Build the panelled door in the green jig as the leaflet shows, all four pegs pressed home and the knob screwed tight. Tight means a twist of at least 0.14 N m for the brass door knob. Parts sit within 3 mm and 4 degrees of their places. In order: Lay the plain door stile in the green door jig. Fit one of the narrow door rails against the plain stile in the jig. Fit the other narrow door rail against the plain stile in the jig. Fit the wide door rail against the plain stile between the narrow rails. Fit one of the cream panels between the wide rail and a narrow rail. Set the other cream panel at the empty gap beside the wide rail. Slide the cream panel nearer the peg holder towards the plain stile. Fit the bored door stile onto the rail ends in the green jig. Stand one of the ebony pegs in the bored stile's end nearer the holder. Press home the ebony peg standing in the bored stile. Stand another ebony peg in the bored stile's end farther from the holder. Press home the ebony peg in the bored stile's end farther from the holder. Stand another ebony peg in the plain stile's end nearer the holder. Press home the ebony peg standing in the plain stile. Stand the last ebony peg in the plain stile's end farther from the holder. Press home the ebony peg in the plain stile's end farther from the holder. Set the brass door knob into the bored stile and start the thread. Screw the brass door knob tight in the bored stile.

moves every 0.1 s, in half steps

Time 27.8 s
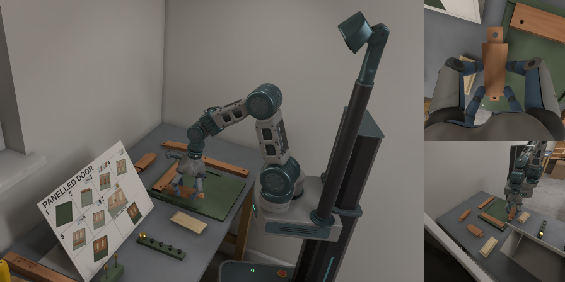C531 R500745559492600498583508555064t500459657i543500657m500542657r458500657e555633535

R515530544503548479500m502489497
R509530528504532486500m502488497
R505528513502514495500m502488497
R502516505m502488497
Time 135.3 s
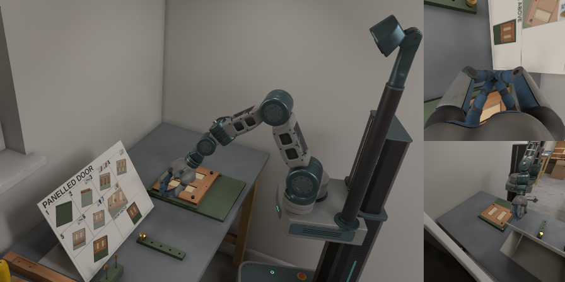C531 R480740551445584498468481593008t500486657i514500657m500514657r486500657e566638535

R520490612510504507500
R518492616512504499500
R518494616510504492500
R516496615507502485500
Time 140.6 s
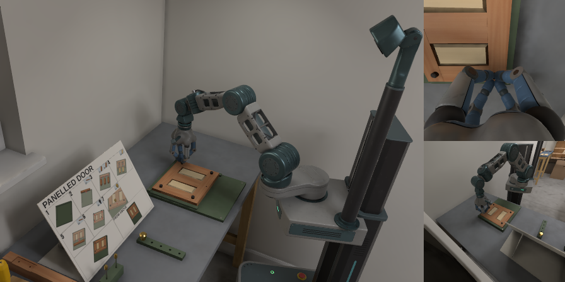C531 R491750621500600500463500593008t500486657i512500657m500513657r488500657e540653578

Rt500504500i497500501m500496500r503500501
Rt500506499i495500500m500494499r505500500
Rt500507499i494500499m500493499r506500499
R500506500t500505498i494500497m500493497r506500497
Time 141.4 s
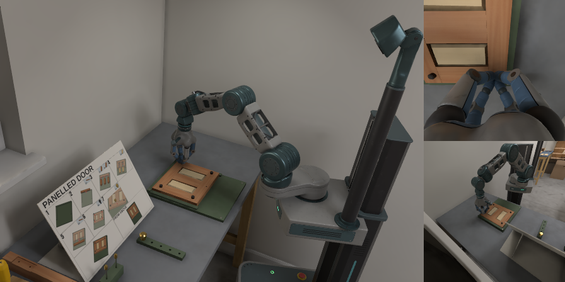C531 R491752621500600501463499593002t500490658i510500658m500511659r490500658e540654578

R500524500r510500495
R500520500
hold
hold
R501506498
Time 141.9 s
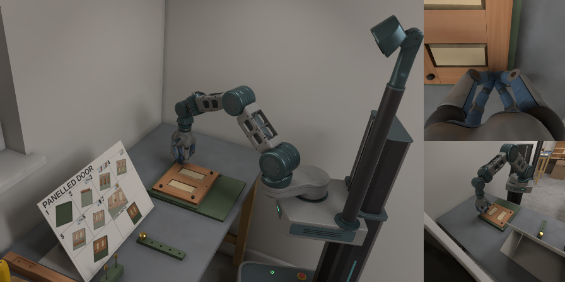C531 R491752621500600501463499593002t500490658i510500658m500511659r490500658e539654578

R499492497498498499500t500506497i492500496m500491496r508500496
R499468488500492504500t500503499i496500498m500496498r503500498
R497448477502482510500t500495499i505500499m500504499r495500499
R496452456507466519500t500483499i516500499m500516498r484500499e540464450
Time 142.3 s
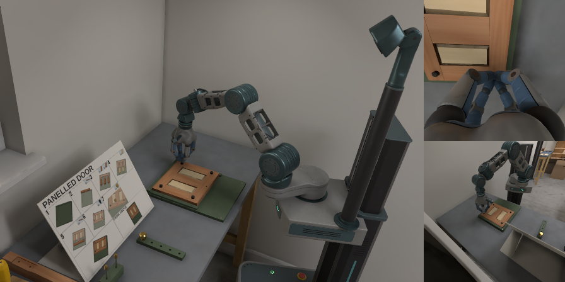C531 R491746619496600501457497590005t500488659i512500659m500512659r489500658e543650575

R490470439510452526500t500485499r485500499
R490478430513448530500r488500500
R492482430515448529500m500505500
R491486432519448526500
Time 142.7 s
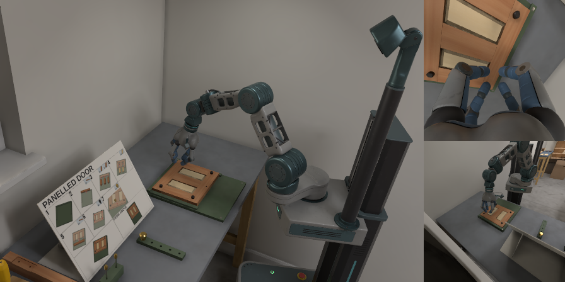C531 R488741605475597505430478568034t500474658i526500658m500526657r474500658e554642562

R490486430522446525500
R488486429524446524500
R489488427526448520500
R488488424526448516500
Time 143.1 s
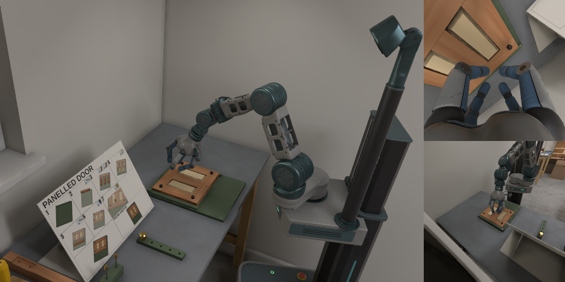C531 R485738590456589508416455530034t500473658i527500658m500527658r473500658e562638551

R488488424527446514500
R486490424527446512500
R487492422529446509500
R486494419529444504500
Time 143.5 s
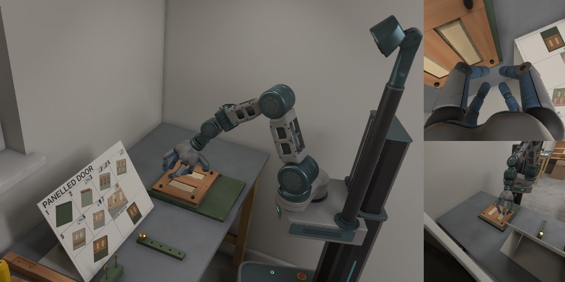C531 R482735573445583506417446485034t500473658i527500658m500527658r473500658e567636543

R486494419528444502500e510504467
R483496420526444501500
R485498421527444499500
R483500420529444500500
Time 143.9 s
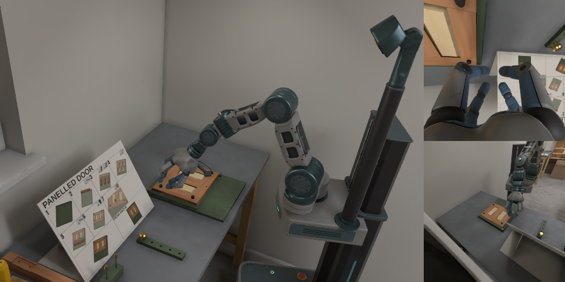C531 R479734555443582499433453442034t500473658i527500658m500527658r473500658e569636536

R483500420529444500500
R486502419527444499500
R484504418526444501500
R483504420528444502500
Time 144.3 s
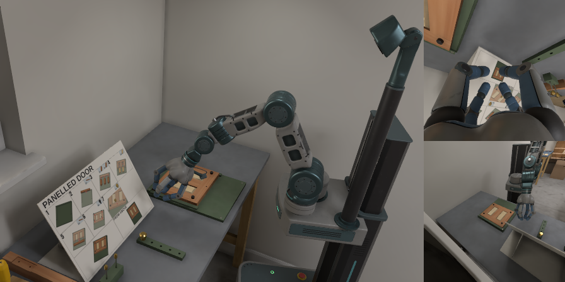C531 R475735537445583493464469412034t500473658i527500658m500527658r473500658e567637531

R485504421528442502500
R485504421525442503500
R483506420525444503500
R485506421524446504500e488514473
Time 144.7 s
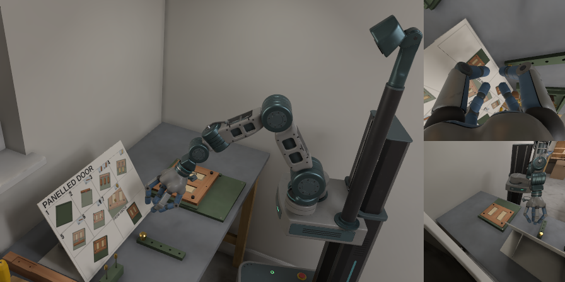C531 R472736520448585487506488401034t500473658i527500658m500527658r473500658e564639526

R487506426523448504500e490518474
R489504447518460504500e489512482
R491504465512476503500
R496502485504488502500
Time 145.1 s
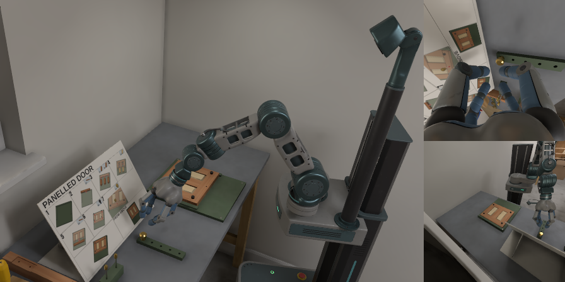C531 R470737508451586484535502406034t500473658i527500658m500527658r473500658e562641521

R500500496
hold
hold
hold
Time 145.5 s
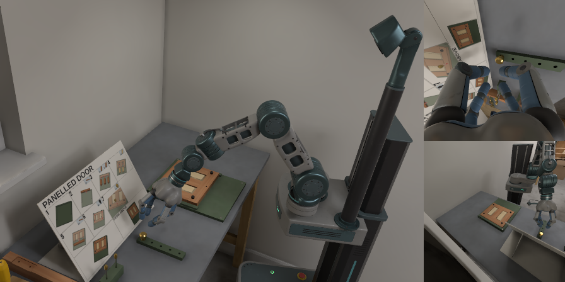C531 R470737507451585483537502407034t500473658i527500658m500527658r473500658e561642521

hold
hold
R496508498504500491500
R490516498507502479500
R481528494511502466500
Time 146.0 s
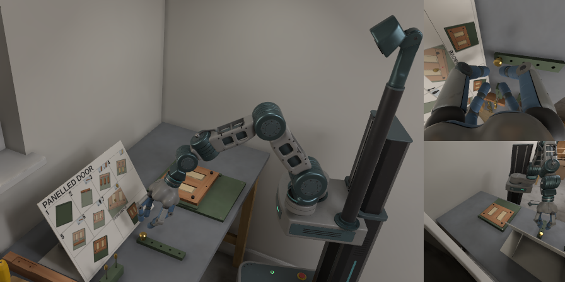C531 R468740507460591486536502407034t500473658i527500658m500527658r473500658e558643521

R478538495515500456500
R476544494517500453500
R479548493515502456500
R485548495511502466500
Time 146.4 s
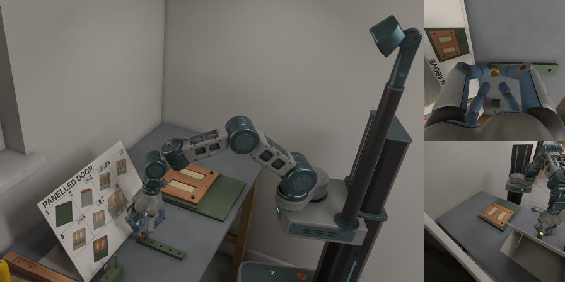C531 R465750506492600497536500407034t500473658i527500658m500527658r473500658e538656519

R490544498508500477500
R495536498503500488500
R499526497502500496500t500505500i495500500m500495500r505500500
R500514500
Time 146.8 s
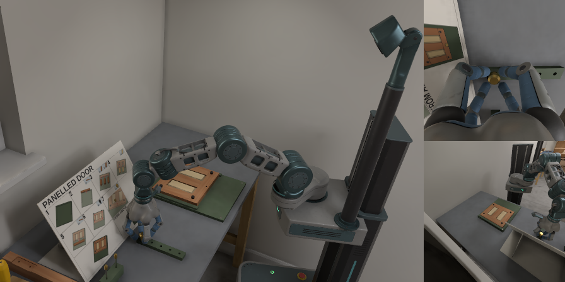C531 R464757505500600500536500407030t500476658i525500658m500525658r475500658e530665518

R500504500500500500500t500505500i495500500m500495500r506500500
Rt500505500i494500500m500495500r506500500
Rt500500499i494500500m500495500r506500500
Rt500499500i499500500m500494500r501500500
Rt500506497i493500496m500493496r507500496
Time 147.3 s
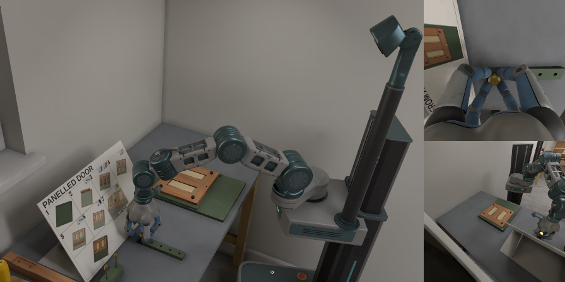C531 R464757505500600500536500407024t500478658i521500659m500520658r480500659e530666518

Rt500511495i486500492m500488493r514500492
Rt500514494i480500489m500483490r520500489
Rr519500490
Rm500483491
hold
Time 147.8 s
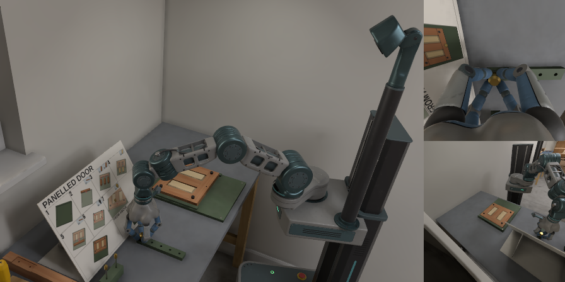C531 R464757505500600500536500407020t500480657i520500657m500519657r481500657e530666518

hold
R500486500
R503470503499500502500
R516454523496498514500
R536446547495496526500e584416514
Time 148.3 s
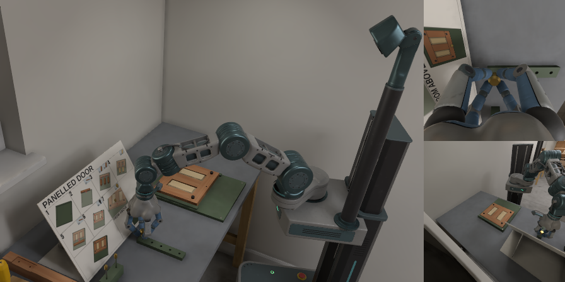C531 R465752507496600499536501407020t500480657i520500657m500519657r481500657e534660519

R557452572493496539500e617404522
R569464586492496547500e630410532
R577472596493496545500
R579476602498496539500
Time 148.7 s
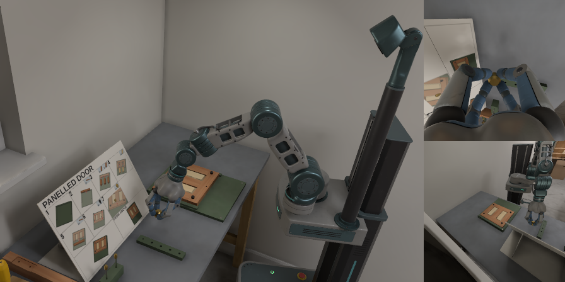C531 R478743524465593493538507408020t500480657i520500657m500519657r481500657e560641526

R577482601504496526500
R576486600508496512500
R573490601510498498500
R573494601510498487500
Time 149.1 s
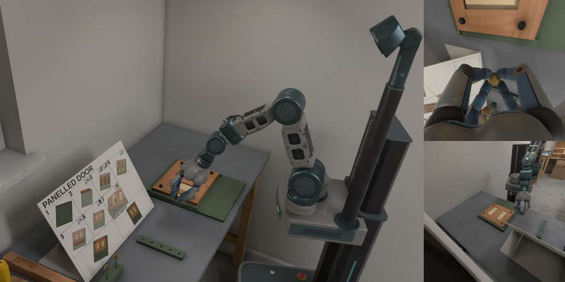C531 R494739546454589496540516410020t500480657i520500657m500519657r481500657e575634532

R570498598508496477500
R565502593508496468500
R562506592506496459500
R560508591504496453500
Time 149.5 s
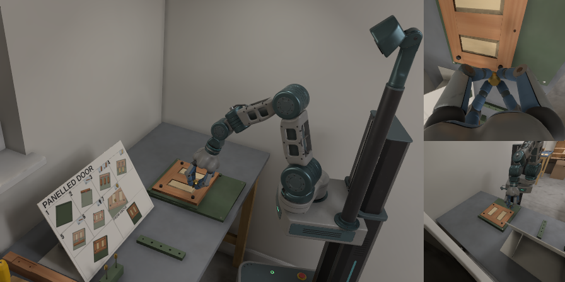C531 R509739566473596500546512412020t500480657i520500657m500519657r481500657e575632538

R551514580503496455500
R543520565502498461500e453520536
R526526540501498474500e464520526
R511528518
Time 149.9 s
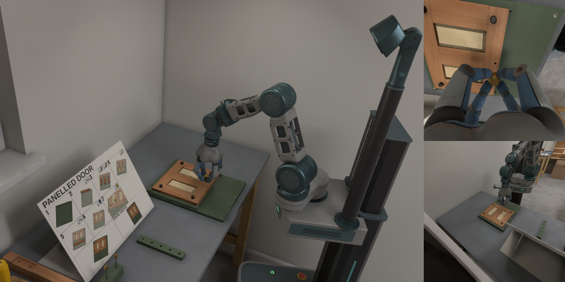C531 R519743579498600500550501413020t500480657i520500657m500519657r481500657e567635545

R504518506
R501506503501502498500
R500500500
hold
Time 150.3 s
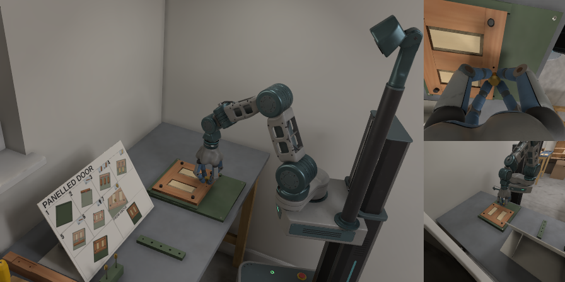C531 R519746580500600500549500413020t500480657i520500657m500519657r481500657e565637546

Rt500511495i481499490r518499490
Ri481499490r518499490
Ri481499490r518499490
Ri481499490r518499491
Ri481499490r518499491
Ri481499490r518499491
R500500500500498500500i481499490r518499490
R500506504500490500500i481498490r518498490
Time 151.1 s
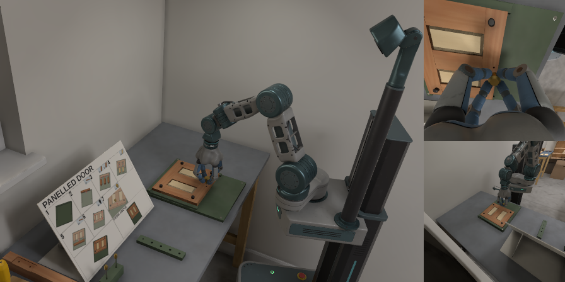C531 R519746580500600500550500414020t500480657i520500657m500519657r481500657e565637546

R501512507500480500500i481498490r518498490
R502516510500474500500i481498490r518498490
R502518510499474502500i481498490r518498491
R502516505499482502500i481498490r518498491
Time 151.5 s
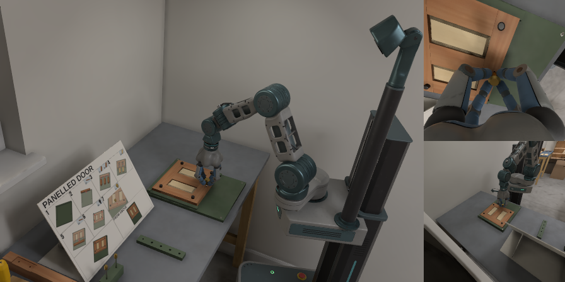C531 R519749582500600500565500424020t500480657i520500657m500519657r481500657e564638548

R501516503i481498490r518498490
R500514500i481498490r518498490
R500512500i481498490r518498490
R500506500i481498490r518498490
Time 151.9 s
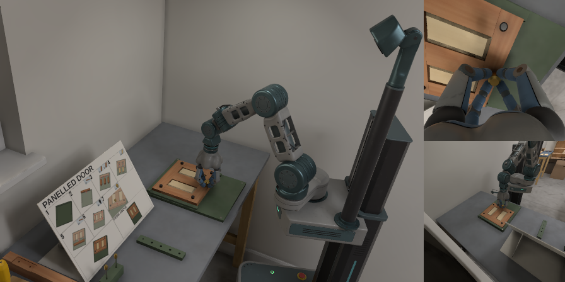C531 R519752582500600500566500425020t500480657i520500657m500519657r481500657e562639550

Ri481498490r518498490
Ri481498490r518498490
Ri481498491r518498491
Ri481498491r518498491
Ri482498491r517498491
R500504500500504500500t500510496i482498491r517498491
R500504500500540500500i482498491r517498491
R500504500500580500500i482498491r517498492
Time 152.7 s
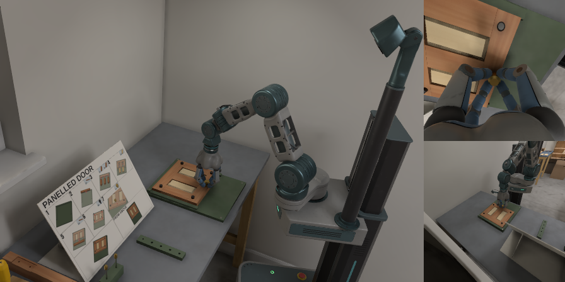C531 R519752582499600500557500418020t500480657i520500657m500519657r481500657e562638550

R500504500500602500500i482498491r517498492
R500504500498606499500i482498491r517498492
R500504500498606499500i482498491r517498492e500506500
R501504498500608500500i482498491m501484492r517498492
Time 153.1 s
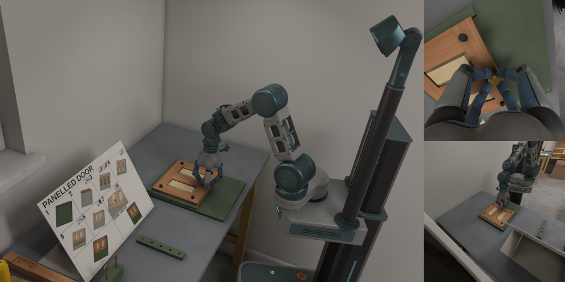C531 R519752582500600500485500401020t500480657i520500657m500519657r481500657e562639550

R501504498500608500500i482498491r517498492
R501504498498606499500i482498491r517498491
R501504498498606499500i482497491r517497491
R501504498498606499500i482497491r517497491
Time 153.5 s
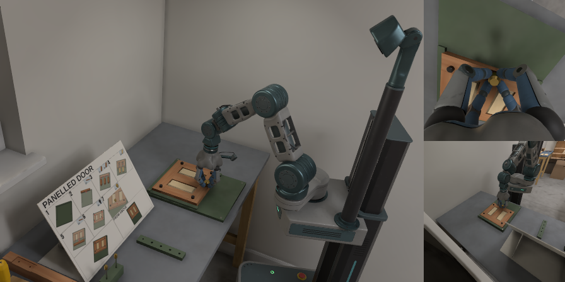C531 R519752582500600500420500440020t500480657i520500657m500519657r481500657e562639550

R501504498498606499500i482497491r517497491
R501504498500608500500i482497491r517497491
R501504498500608500500i482497491r517497492e502506496
R501504498500606500500i482497491r517497492
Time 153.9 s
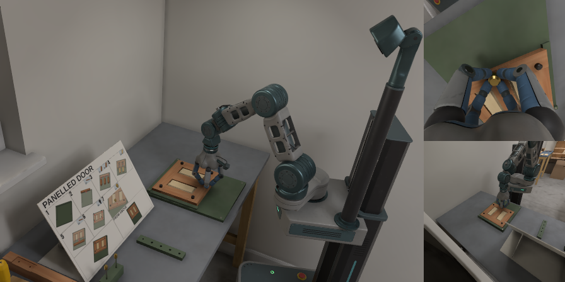C531 R519752583500600501401500515020t500480657i520500657m500519657r481500657e562639549

R501504498500606500500i482497491r517497491
R501504498498606499500i482497491r517497491
R501504498497606501500i482497491r517497491
R501504498499606502500i482497491r517497491
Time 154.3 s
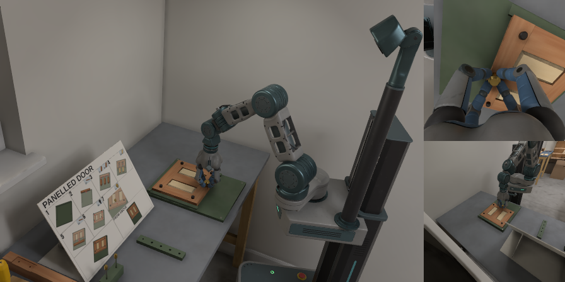C531 R519752583500600500440500580020t500480657i520500657m500519657r481500657e562639550

R499504497500608500500i482497491r517497491
R499504497500608500500i482497491r517497491
R499504497500606500500i482497491r517497491e502506495
R499502497500606500500i482497491r517497491
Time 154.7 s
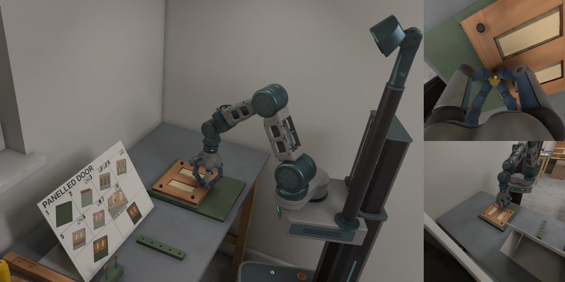C531 R520752583500600500514500599020t500480657i520500657m500519657r481500657e562639549

R499502497500606500500i482497491r517497491
R499504497500606500500i482497491r517497492
R499502497500606500500i482497491r517497491
R499502497500606500500i482497491r517497491
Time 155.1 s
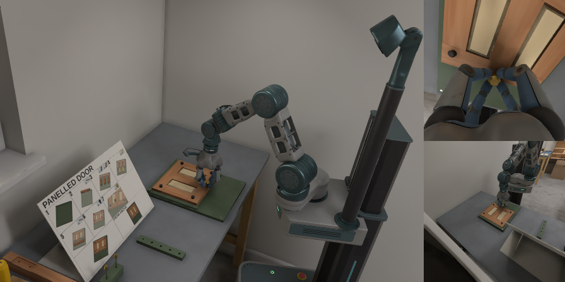C531 R520752582500600500579500561020t500480657i520500657m500519657r481500657e562639549

R498504499500606500500i482497491r517497491
R498504499500606500500t500508497i486498493m500487494r514498494
R498502499500606500500t500503499i494499498m500495498r505499498
R500502500500602500500t500499500i501500500m500501500r499500500e504504495
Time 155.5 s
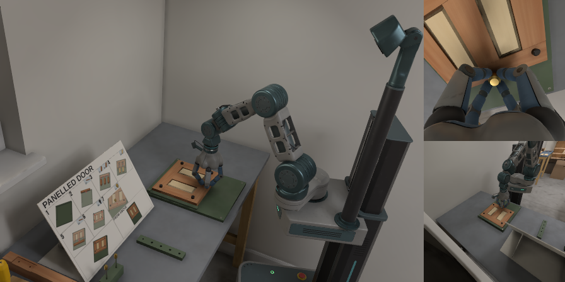C531 R519752582500600500599500487021t500480657i520500658m500520657r481500658e562639550

R500502500500568500500t500497500i503500500m500503500r497500500
R501502498500522500500t500495500i505500500m500505500r495500500
R500502500500464500500
R500500500500416500500t500498500
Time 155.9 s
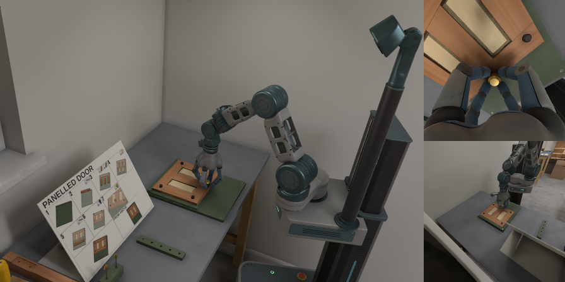C531 R519752582500600500595500470030t500475657i525500658m500524658r476500658e562639549

R500498500500394500500r498500500
R500498500500388500500m500501500
R500500500500386500500t500499500
R500500500500388500500e501504498
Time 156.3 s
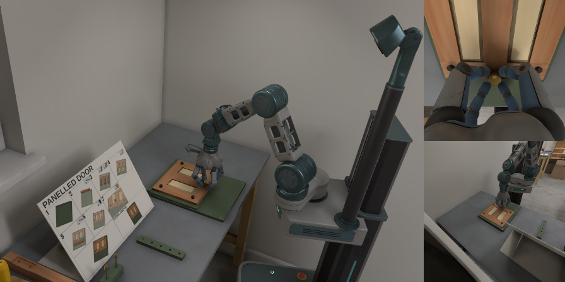C531 R519752582500600500587500549032t500475657i526500658m500525658r474500658e562639550

R500500500500388500500
R500500500500388500500
R499500502500388500500
R500500500500388500500
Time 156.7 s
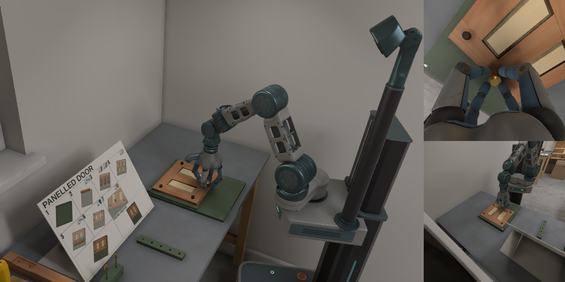C531 R519752582500600500523500597033t500474657i526500658m500526658r474500658e562639549

R500500500500388500500
R500500500500388500500e501504498
R499500502500388500500
R501500498500388500500
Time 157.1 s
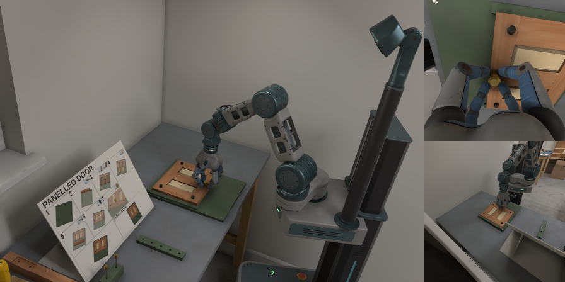C531 R519752582500600500443500582033t500474657i526500658m500526658r474500658e563639549

R500500500501388498500
R500500500501388498500
R500500500500388500500
R500500500498388499500e503502497
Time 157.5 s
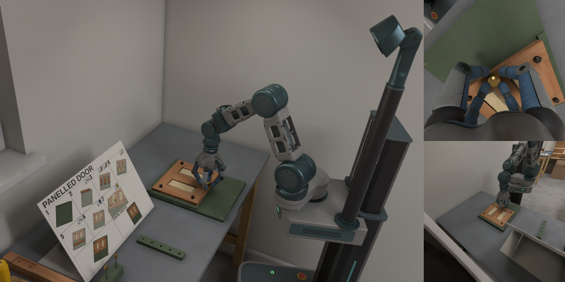C531 R519752582500600500401500513033t500474657i526500658m500526658r474500658e562638550

R500500500500388500500
R500500500500388500500
R499500502500388500500
R500500500500388500500
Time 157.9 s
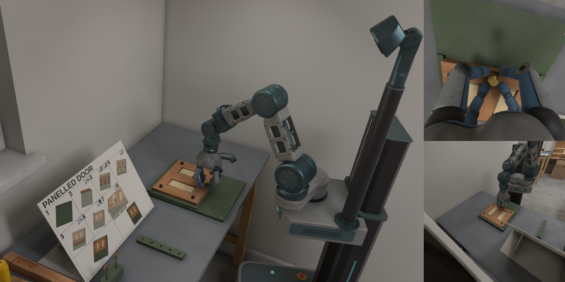C531 R519752582500600500423500436033t500474657i526500658m500526658r474500658e562639550

R501500498500388500500
R500500500500388500500e502504496
R499500502500388500500
R503500499502392501500
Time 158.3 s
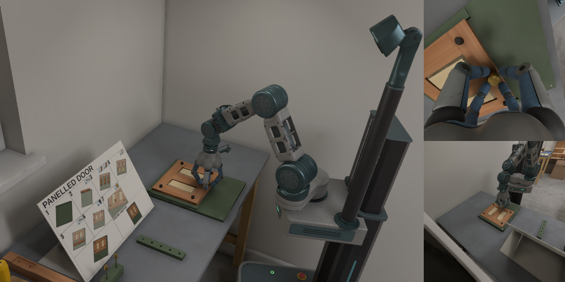C531 R519752582500600499496499400033t500474657i526500658m500526658r474500658e562639550

R500500500502430501500
R500500500500474500500
hold
R500500500500500500500
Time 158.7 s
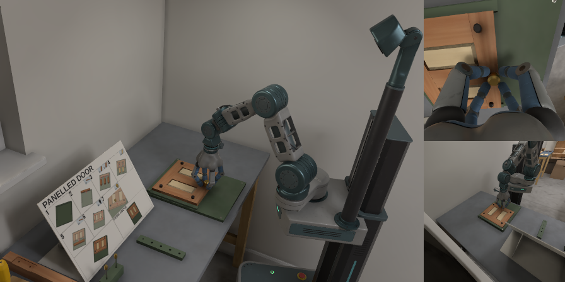C531 R519752582500600500528500404033t500474657i526500658m500526658r474500658e562639550

hold
R500500500500496500500t500505500i494500500m500495500r505500500
R499500502500458500500r506500500
R499500502500420500500t500505500i494500500m500495500
R500500500500436500500t500505500m500495500r506500500
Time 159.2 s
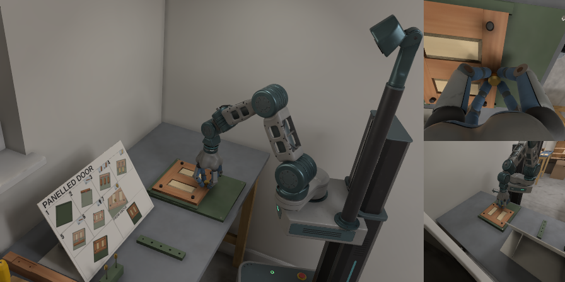C531 R519752582500600500555500416024t500478658i522500658m500522658r479500658e562639550

R501500498500474500500t500503500i499500499m500494500r501500500
R501500498500494500500t500504498i492500496m500494497r506500497
Rt500507496i486500493m500489494r512500494
Rt500508495i485500493m500488493r513500493
